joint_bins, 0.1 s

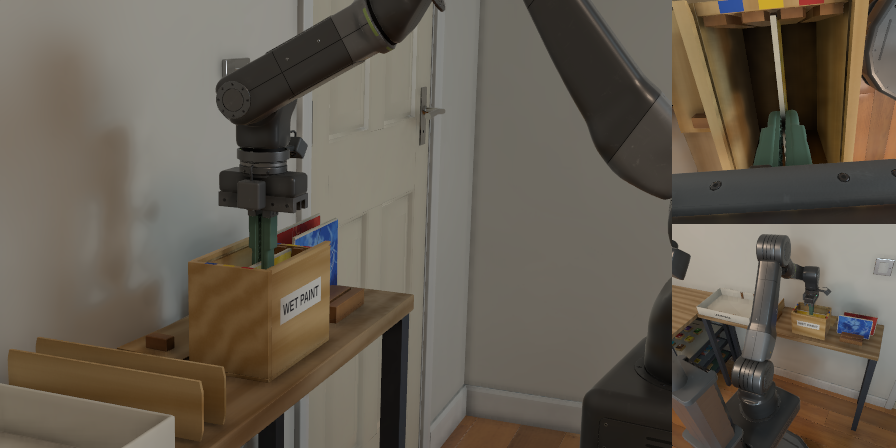R joints -13 47 72 0 61 94, 635 62 133, 1 -1 -100, -99 -15 -1, 3. Torso joints 467. Camera -145 1172 460, 50 -84 -20, -86 -52 2

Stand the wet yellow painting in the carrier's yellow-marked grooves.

128 128 128 128 128 128 37 128
